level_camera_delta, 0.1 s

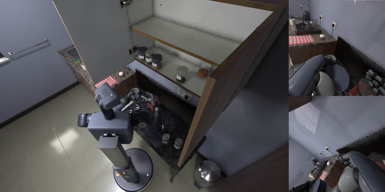R -82 1141 983, -89 4 46, 46 0 89, 96, tips 15 -12 123, 21 104 125, 4 106 126, -13 107 122, -27 101 104. L -178 1139 984, 66 68 32, 45 -1 -89, 74, tips 15 -3 124, 21 -91 125, 4 -94 125, -13 -93 121, -27 -90 109. Camera 1513, -6 75 65, 100 8 0

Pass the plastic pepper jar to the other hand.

R500500500t500499500i500502500m500500500r500499500l499503498 L519477527500487501485t500471497i499515500m500510499r500505501l500499500
